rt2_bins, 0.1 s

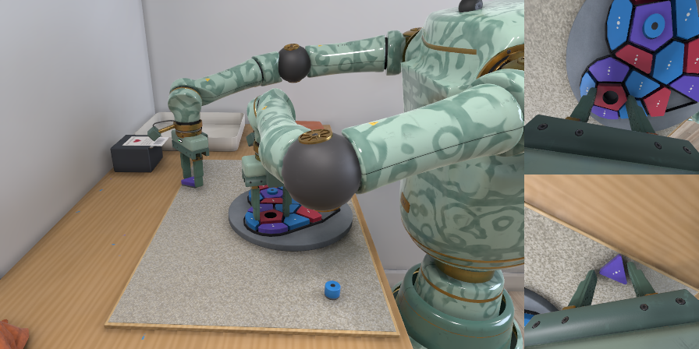R 656 -144 31, 0 0 -100, 64 -77 0, 53. L 446 59 52, 0 0 -100, -97 -25 0, 51. Base. Camera 427 756 454, 5 -91 -41, -100 -5 -1

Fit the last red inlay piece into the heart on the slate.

0 128 128 128 126 129 128 224 128 127 127 128 128 130 101 128 128 128
